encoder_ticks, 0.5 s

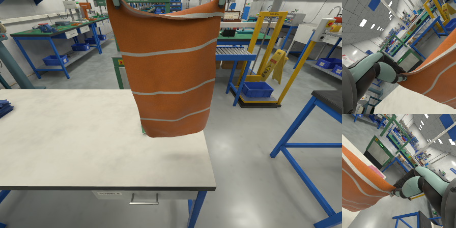R joints 125 47 -49 73 117 -131 95, 559 -103 1331, 17 0 -99, 99 0 17, 1, tips 12 28 105, 16 42 105, 7 42 107. L joints 119 49 -43 84 108 -131 98, 556 110 1332, 32 0 -95, -95 0 -32, 0, tips 13 -29 106, 18 -41 105, 3 -42 105. Torso joints 200. Base. Head 0 29. Camera 181 0 1332, 78 0 -63, 0 -100 0
3469,2581,1486,2877,3377,555,3133,1,12,28,105,16,42,105,7,42,107,3402,2605,1563,3005,3276,559,3163,0,13,-29,106,18,-41,105,3,-42,105,200,0,0,2048,2048,2372

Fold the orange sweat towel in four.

3469,2581,1486,2877,3377,555,3133,0,15,52,96,16,30,100,5,33,101,3402,2605,1563,3005,3276,559,3163,0,15,-54,96,16,-27,99,4,-37,102,200,0,0,2048,2048,2373
